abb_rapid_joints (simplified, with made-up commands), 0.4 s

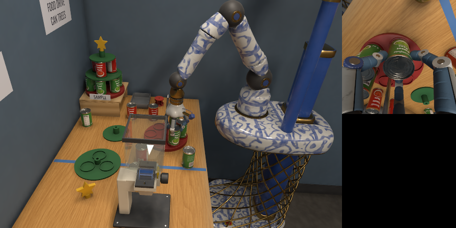R joints -18 29 -2 122 1 29 -5, 429 110 97, 0 0 -100, 94 35 0, 47, tips 0 -32 146, 28 15 146, -27 15 146. Torso joints 574. Base. Camera 447 1103 797, 0 -85 -53, -100 -3 5
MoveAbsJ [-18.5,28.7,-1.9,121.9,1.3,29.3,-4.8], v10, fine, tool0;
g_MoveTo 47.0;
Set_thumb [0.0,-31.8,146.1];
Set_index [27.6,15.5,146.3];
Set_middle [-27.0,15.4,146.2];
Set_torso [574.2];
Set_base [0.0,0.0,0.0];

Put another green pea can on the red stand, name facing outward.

MoveAbsJ [-18.4,29.8,-1.8,121.9,1.4,28.1,-4.8], v20, fine, tool0;
g_MoveTo 32.1;
Set_thumb [0.0,-18.5,141.6];
Set_index [11.3,4.9,139.3];
Set_middle [-11.2,5.5,139.3];
Set_base [-0.1,0.2,0.0];
